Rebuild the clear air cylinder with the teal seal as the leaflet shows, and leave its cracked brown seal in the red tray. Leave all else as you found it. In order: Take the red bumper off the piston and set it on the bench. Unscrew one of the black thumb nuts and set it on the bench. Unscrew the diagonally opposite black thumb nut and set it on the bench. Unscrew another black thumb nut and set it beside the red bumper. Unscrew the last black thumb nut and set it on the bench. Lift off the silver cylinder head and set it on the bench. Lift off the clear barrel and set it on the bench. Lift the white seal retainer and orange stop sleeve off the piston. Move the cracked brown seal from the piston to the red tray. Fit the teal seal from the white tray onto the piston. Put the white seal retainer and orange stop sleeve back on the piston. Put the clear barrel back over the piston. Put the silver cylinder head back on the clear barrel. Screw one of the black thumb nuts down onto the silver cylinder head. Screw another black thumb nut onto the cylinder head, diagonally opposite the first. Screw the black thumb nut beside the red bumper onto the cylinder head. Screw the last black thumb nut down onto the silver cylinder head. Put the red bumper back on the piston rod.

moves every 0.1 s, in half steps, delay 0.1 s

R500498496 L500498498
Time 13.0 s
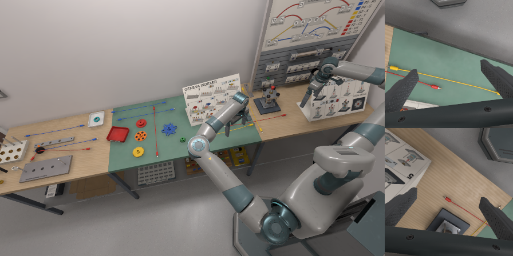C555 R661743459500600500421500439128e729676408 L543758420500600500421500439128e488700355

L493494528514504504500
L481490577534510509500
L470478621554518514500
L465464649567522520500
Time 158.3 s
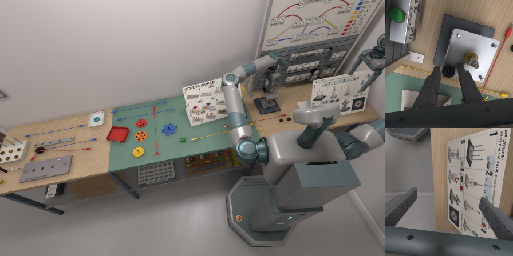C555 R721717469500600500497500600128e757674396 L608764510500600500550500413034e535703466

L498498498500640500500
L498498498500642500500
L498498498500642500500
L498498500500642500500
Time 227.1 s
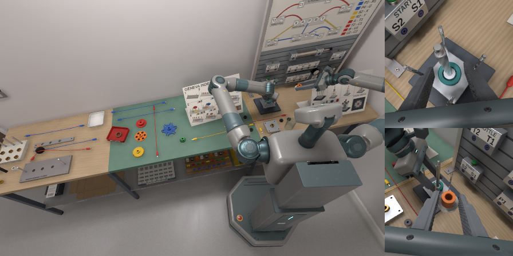C555 R653743492437564543557500582040e761694409 L619779505531584546583500444061e517701462

R475498505 L494356491e491410474
R446500516 L486352477e482410468
R407502529 L462378444e459422460
R374504541 L438412409e434436451
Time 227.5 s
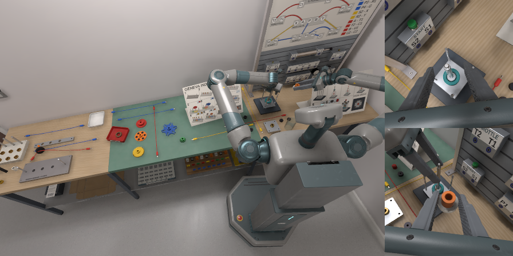C555 R648743494437564543557500582040e759693412 L618759503531583546583500444061e515690459

R353506547 L420440387
R351508547 L417454380
R376512540e398476599 L428464395498502502500
R409516528e423488571 L447474417
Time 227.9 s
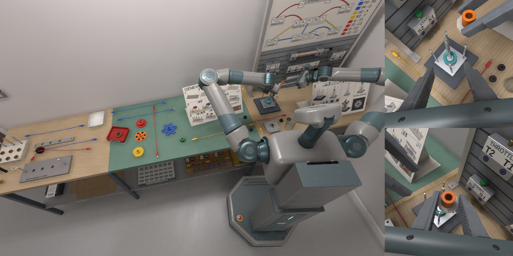C555 R623745503437565543557500582040e739683434 L605748484531583546583500444061e500679448

R448514515502500502500e455498542 L467486447
hold
hold
L499498496
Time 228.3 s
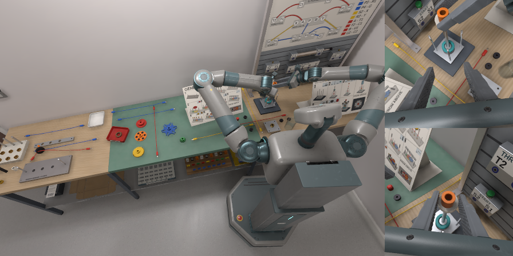C555 R617747505437564543557500582040e734682439 L601746478531584545582500443061e496678445

hold
hold
R496508497
R496518497
R496526497
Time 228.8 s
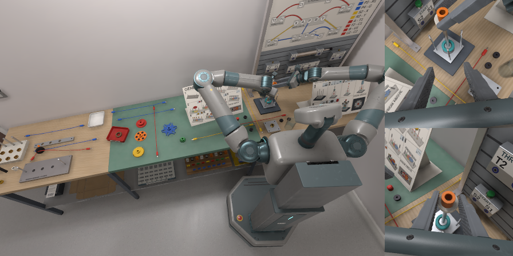C555 R617747505437564543557500583040e734683439 L601746477531584545582500443061e496678445

R498526498
R498520498
R499516496
R499520496
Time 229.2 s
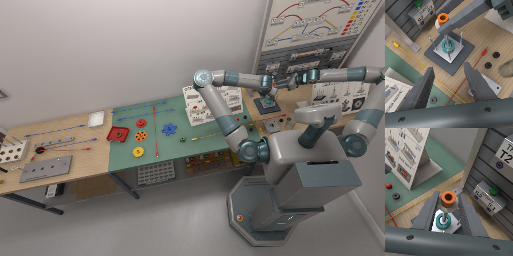C555 R617751505437564543556500583040e734686441 L601746478531584545582500443061e496678445

R499530496e498520510
R500550498e495532515
R498570498e496552522
R498590498e497570526
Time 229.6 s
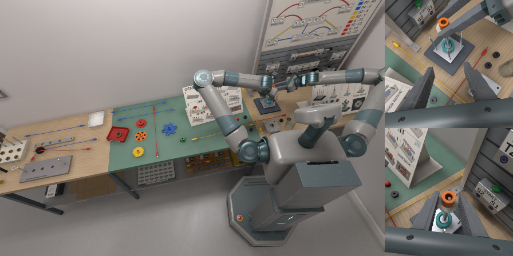C555 R617756505437564543557500582040e734689442 L601746477531584545582500443061e496678445

R498600498e499584526
R501594496
R501580496
R501562496
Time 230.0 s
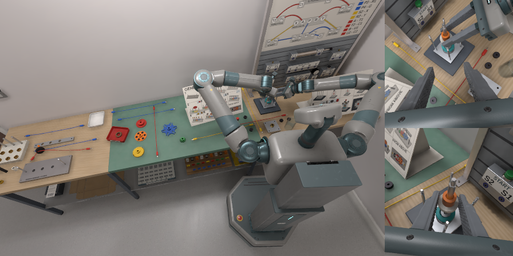C555 R616771505437564543557500582040e734701446 L601746478531584545582500443061e496678445

R500550498
R498532498
hold
hold
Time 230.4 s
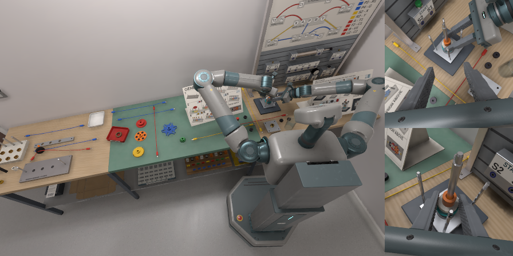C555 R617781505437564543556500583040e735710447 L601746477531584545582500443061e496678445

hold
R500498498
hold
R500502498
R498508498
R498514498
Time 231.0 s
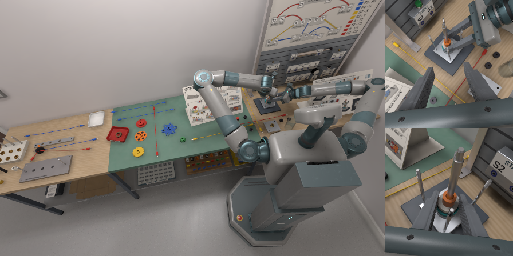C555 R617781505437564543557500582040e735711447 L601746477531584545582500443061e496678445

R498516498e495508505
R500524498
R500530498
R500532498
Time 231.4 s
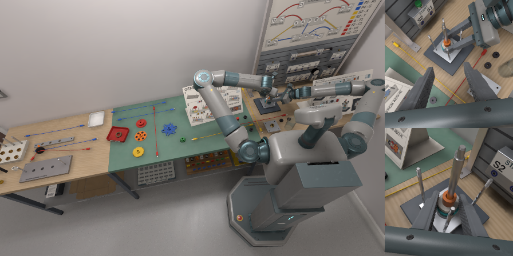C555 R616782505436563544556499583040e735712447 L601746477531584545582500443061e496678445

hold
R500526498
R500516498
R500504498
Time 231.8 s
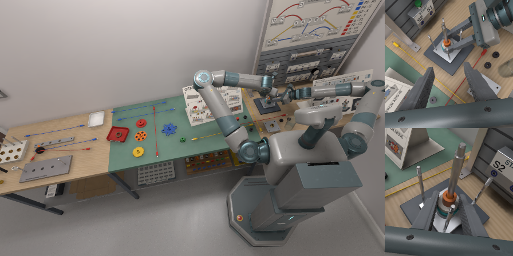C555 R617782505435562545556499583040e735713447 L601746477531584545582500443061e496678445

R498494498
R498488498
hold
hold
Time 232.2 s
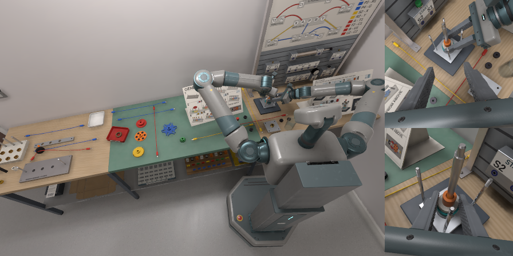C555 R616782505436564543556500583040e735711447 L601746478531584545582500443061e496678445

hold
hold
R500496498
R500498498
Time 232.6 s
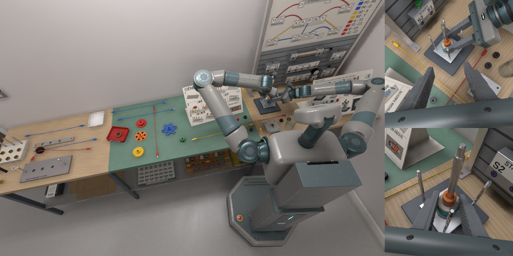C555 R616781505437564543557500582040e734710447 L601746478531584545582500443061e496678445

R498502498
R499506496
hold
R498502498500500500517
R498500498
